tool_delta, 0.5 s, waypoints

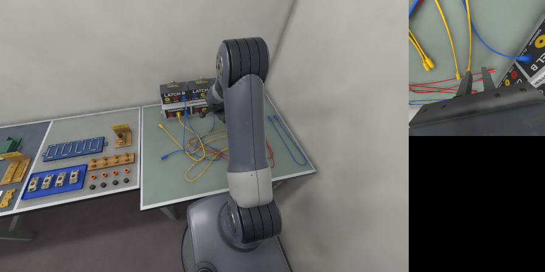R 100 672 579, 27 94 22, -61 -1 79, 24. Base. Camera 753, 0 82 57, 100 0 0

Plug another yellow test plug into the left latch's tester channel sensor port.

R462460549515510547500 B500500500
